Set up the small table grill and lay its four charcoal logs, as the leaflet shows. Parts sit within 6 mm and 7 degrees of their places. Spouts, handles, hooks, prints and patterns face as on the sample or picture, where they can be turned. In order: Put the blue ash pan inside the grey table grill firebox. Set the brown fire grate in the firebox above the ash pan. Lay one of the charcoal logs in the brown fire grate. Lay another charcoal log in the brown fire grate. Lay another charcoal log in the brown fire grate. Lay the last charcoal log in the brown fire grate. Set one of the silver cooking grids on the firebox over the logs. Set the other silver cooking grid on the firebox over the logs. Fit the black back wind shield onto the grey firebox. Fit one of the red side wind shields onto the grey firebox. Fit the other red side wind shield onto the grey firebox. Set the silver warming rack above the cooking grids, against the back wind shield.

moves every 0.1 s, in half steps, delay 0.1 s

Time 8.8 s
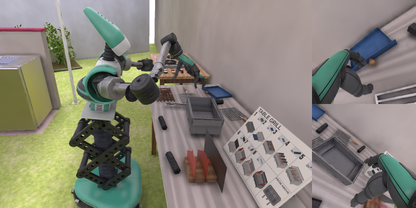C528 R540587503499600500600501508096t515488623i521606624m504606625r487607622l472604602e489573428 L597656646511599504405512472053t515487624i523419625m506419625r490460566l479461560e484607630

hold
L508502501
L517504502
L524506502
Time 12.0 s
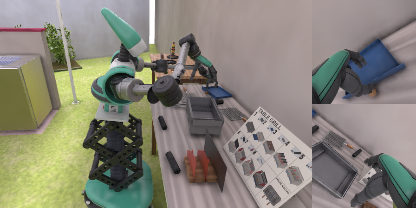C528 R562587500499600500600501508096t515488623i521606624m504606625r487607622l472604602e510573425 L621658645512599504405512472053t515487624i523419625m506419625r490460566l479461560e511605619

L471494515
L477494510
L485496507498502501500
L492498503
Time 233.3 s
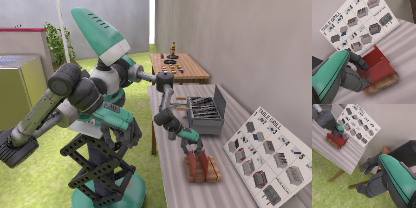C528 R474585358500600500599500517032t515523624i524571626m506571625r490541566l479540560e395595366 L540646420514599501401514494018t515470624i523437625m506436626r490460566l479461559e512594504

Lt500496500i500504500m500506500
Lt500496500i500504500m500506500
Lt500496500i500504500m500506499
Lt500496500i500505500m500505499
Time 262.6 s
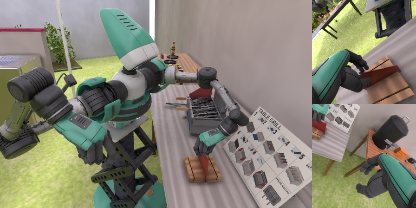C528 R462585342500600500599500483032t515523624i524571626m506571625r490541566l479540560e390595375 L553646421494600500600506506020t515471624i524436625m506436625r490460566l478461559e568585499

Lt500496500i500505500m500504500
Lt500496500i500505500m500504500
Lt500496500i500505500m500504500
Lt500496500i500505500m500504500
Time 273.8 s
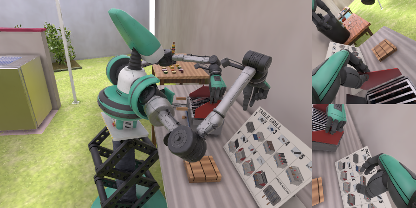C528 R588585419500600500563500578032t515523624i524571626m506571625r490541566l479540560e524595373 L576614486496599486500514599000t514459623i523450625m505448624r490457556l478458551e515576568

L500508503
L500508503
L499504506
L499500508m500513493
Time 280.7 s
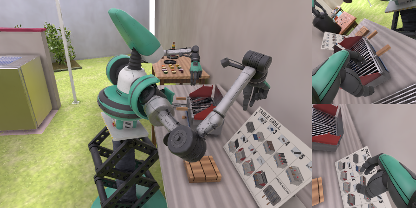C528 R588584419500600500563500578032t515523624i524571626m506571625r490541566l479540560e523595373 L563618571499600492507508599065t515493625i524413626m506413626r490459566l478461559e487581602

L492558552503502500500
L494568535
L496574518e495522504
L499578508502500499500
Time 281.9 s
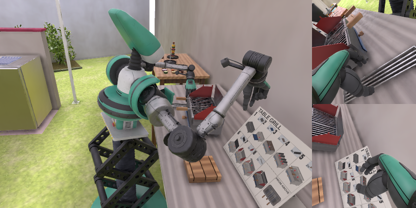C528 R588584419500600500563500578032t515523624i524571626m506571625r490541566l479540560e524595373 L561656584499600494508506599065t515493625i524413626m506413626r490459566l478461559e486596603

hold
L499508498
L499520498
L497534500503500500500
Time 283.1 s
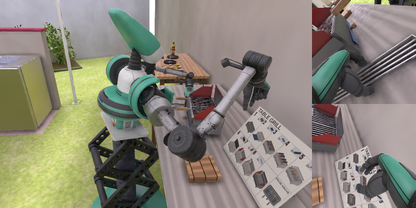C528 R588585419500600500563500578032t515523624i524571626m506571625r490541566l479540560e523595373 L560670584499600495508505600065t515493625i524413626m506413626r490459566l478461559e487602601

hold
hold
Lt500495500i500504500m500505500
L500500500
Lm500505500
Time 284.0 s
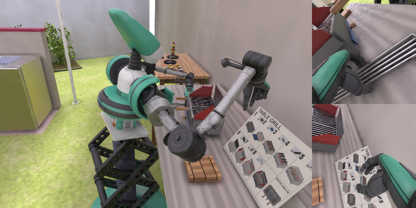C528 R588585419500600500563500578032t515523624i524571626m506571625r490541566l479540560e523595373 L560671584499600495508505600050t515486625i524420626m506422626r490459566l478461559e487602601

Lt500496500i500506500m500500499
Lt500501500i500506500
Lt500494499i499504499m500505498
Lt501478496i499511498m500513497r500500498l501500498
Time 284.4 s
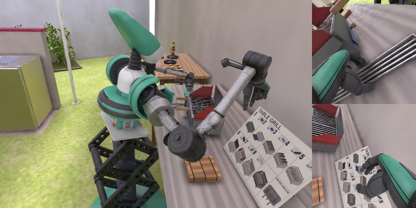C528 R588585419500600500563500578032t515523624i524571626m506571625r490541566l479540560e523595373 L560671584499600495508505600048t515486625i524424626m506423625r490459566l478461559e487602601

Lt503463490i498517496m499518495r500500497
Lt504459487i498519495m499519494l501500497
L500496500t504459487i498520495m499520494r500500497
L499490498r500500497l501500498
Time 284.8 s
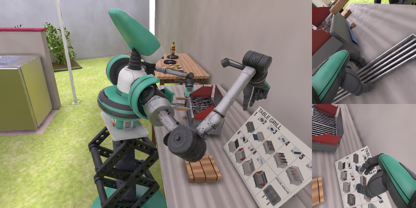C528 R588585419500600500563500578032t515523624i524571626m506571625r490541566l479540560e523595373 L560671584499600495508505600043t515484624i524425625m506425625r490459563l479460557e487602601

L499482498m500521493l500499498
L500472500t504459486r500500497l500500498e496482505
L500462500e496476505
L499454498r500499497l500499498
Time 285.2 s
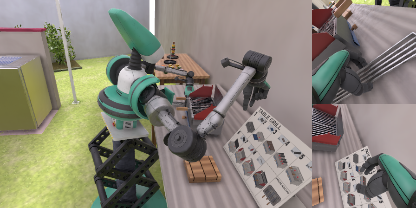C528 R588585419500600500563500578032t515523624i524571626m506571625r490541566l479540560e524595373 L560667584499600495508505600043t515484625i524426625m507426625r490459560l479460554e487601602

L499454498
L500464500
L500474500r500499498l500499498
L498484501
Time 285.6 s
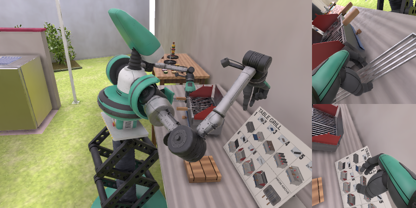C528 R588585419500600500563500578032t515523624i524571626m506571625r490541566l479540560e523595373 L560659584499600495508505600043t515484625i524426625m507426625r490459557l478459552e486597603

hold
hold
hold
hold
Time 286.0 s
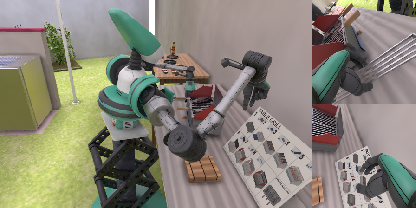C528 R588585419500600500563500578032t515523624i524571626m506571625r490541566l479540560e523595373 L560658584499600495508505600043t515484625i524426625m507426625r490458556l478458551e485597603

L500496497
hold
hold
L499496498
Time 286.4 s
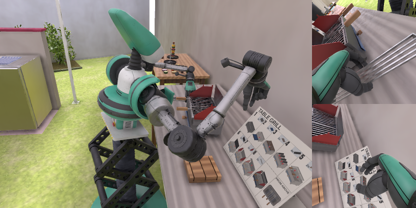C528 R588585419500600500563500578032t515523624i524571626m506571625r490541566l479540560e523595373 L560658584499600495508505600043t515484625i524426625m507426625r490458556l478458551e486597603

hold
hold
L500488500
L500476500
L499456498
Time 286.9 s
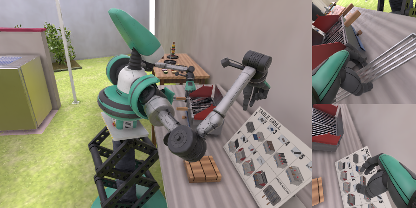C528 R588585419500600500563500578032t515523624i524571626m506571625r490541566l479540560e523595373 L560658584499600495508505600043t515484625i524426625m507426625r490458556l478458551e486596603

L497438500
L499418498500498500500e494464505
L502404496500496500500e495458504
L503400490498494501500e496460501
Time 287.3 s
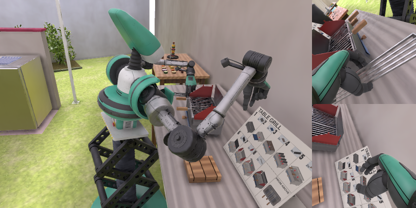C528 R588585419500600500563500578032t515523624i524571626m506571625r490541566l479540560e523595373 L560646584500600495508505600043t515484625i524426625m507426625r490458556l478458551e484592604

L505404484498490501500e497468500
L510406477497482500500e493466501
L511414471497476500500e491468502
L514424466496474498500e491474502
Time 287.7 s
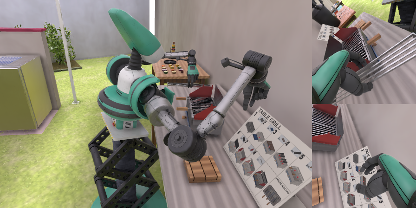C528 R588585419500600500563500578032t515523624i524571626m506571625r490541566l479540560e524595373 L562625581500600494499506600043t515484625i524426625m507426625r490458556l478458551e483584604

L516434462496472498500e488474501
L518446461496470498500
L517454459496468498500
L517466459496468498500
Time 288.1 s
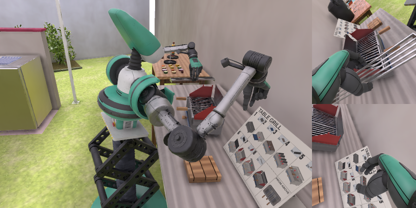C528 R588585419500600500563500578032t515523624i524571626m506571625r490541566l479540560e524595373 L565612573502600492479508597043t515484625i524426625m507426625r490458556l478458551e481578605

L518476461496470498500
L518486461498470497500
L517490459498470497500
L515492461496470498500
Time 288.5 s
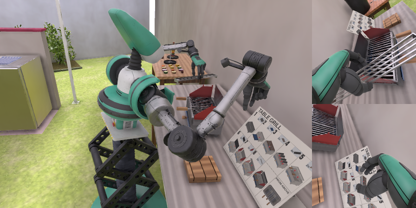C528 R588585419500600500563500578032t515523624i524571626m506571625r490541566l479540560e524595373 L570607564505599491457511589043t515484625i524426625m507426625r490458556l478458551e479576605

L516492462496468495500e488480501
L518494461496468495500
L517494459498470497500
L517494459499470498500
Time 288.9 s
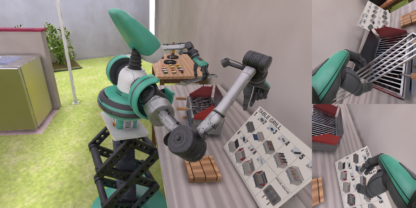C528 R588584419500600500563500578032t515523624i524571626m506571625r490541566l479540560e523595373 L574606555510599490437514577043t515484625i524426625m507426625r490458556l478458551e477573605

L518494461498468497500
L517494459498468497500
L517494459499470496500
L517494459499470496500e508456478
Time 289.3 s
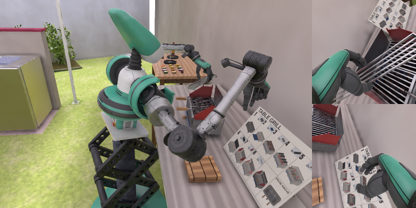C528 R588585419500600500563500578032t515523624i524571626m506571625r490541566l479540560e523595373 L578606547513599491421516560043t515484625i524426625m507426625r490458556l478458551e478568604

L517496459499470496500
L517498459499468496500
L517500459498468497500
L517502459498468497500
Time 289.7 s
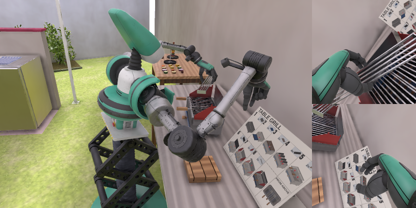C528 R588585419500600500563500578032t515523624i524571626m506571625r490541566l479540560e524595373 L582606538518598495410518541043t515484625i524426625m507426625r490458556l478458551e481559598

L517502459499470496500
L515506461499472496500t505459486m499521492r499499500e527466456
L513510465499472496500e527472456
L511512471499476496500e525482463
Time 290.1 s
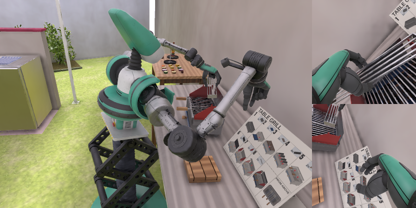C528 R588585419500600500563500578032t515523624i524571626m506571625r490541566l479540560e524595373 L586607530521598498404521520043t515484625i524426625m507426625r490458556l478458551e487551589

L508512478500482497500e522492473
L506508488499490498500e515496483
L502506493499496498500
hold
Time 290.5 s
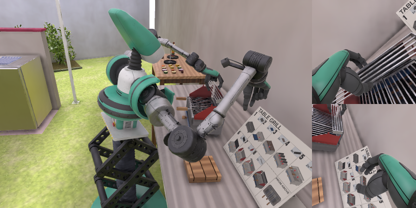C528 R588585419500600500563500578032t515523624i524571626m506571625r490541566l479540560e523595373 L588611525523597501403523507043t517484625i524426625m507426625r489457556l478458551e492549583

hold
Lt502459486
hold
hold
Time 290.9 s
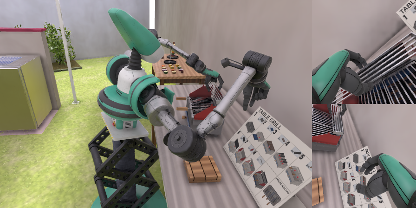C528 R588585419500600500563500578032t515523624i524571626m506571625r490541566l479540560e523595373 L588611525523597501403523506043t517484625i524426625m507426625r489457556l478458551e492549583

hold
hold
L497496502
hold
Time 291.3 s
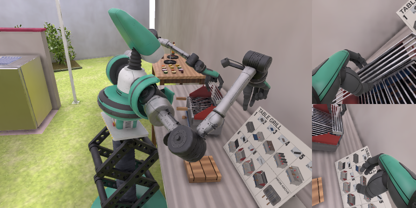C528 R588585419500600500563500578032t515523624i524571626m506571625r490541566l479540560e523595373 L588611525523597501403523506043t516484625i524426625m507426625r489457556l478458551e492549583

hold
hold
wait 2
L497498500
L497502500500502500500
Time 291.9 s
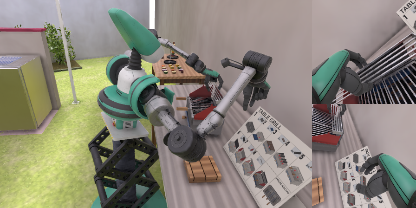C528 R588585419500600500563500578032t515523624i524571626m506571625r490541566l479540560e523595373 L588611525523597501403523506043t516484625i524426625m507426625r489457556l478458551e492549583

L497508500
L497514500
L497516500
L497516500
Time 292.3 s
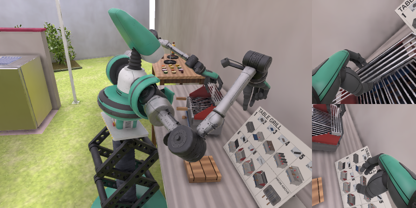C528 R588585419500600500563500578032t515523624i524571626m506571625r490541566l479540560e523595373 L588614525523597501403523507043t516484625i524426625m507426625r489457556l478458551e492550583

L494512499
L493508501t502459486i498519495
L493502501501500502500
L493498501501500504500
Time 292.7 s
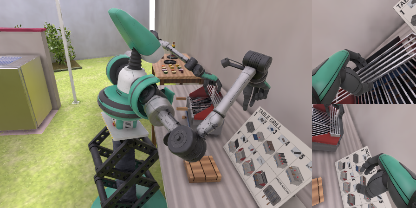C528 R588585419500600500563500578032t515523624i524571626m506571625r490541566l479540560e523595373 L587617525523597501403523507043t516484625i524426625m507426625r489457556l478458551e493551584

L494498499501500507500
L497498500501500512500
L500500500501500514500e507494487
L500502500501500514500
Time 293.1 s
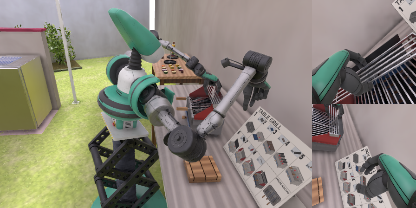C528 R588585419500600500563500578032t515523624i524571626m506571625r490541566l479540560e523595373 L586618525516599502402516507043t516484625i524426625m507426625r489457556l478458551e493551583

L502502499501502514500
L500500497501502514500m498522491
L502500499501500512500
L502502499499500508500
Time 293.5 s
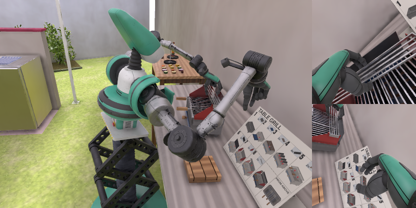C528 R588585419500600500563500578032t515523624i524571626m506571625r490541566l479540560e523595373 L586619525506600502400505508043t515484625i524426625m506426625r489457556l478458551e496552581

L500502500499500506500
L500500500
hold
L500496500
hold
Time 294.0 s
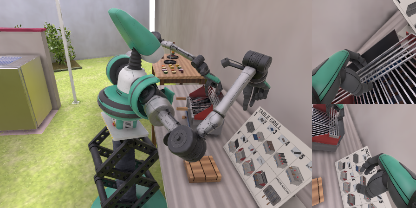C528 R588585419500600500563500578032t515523624i524571626m506571625r490541566l479540560e523595373 L587620525502600502400502508043t515484625i524426625m505426625r489457556l478458551e498553580

hold
L499498498t501469492i499515497m500516494
Lt500489498i500505499m500506498
Lt500501500i500499500m500499500
Lt500501500i500498500
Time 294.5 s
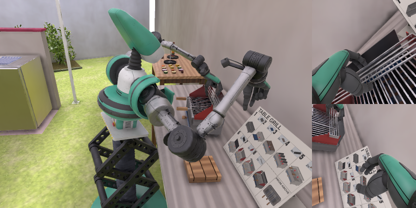C528 R588585419500600500563500578032t515523624i524571626m506571625r490541566l479540560e523595373 L587620525502600502400502508045t515485625i524425625m505426625r489457556l478458551e498553580

Lt500501500i500498500m500498500
L498498501t500501500i500498500m500498500
Lt500505500i500495500m500494500r500501501l500501501
Lt500504500i500495500m500494500r500500503
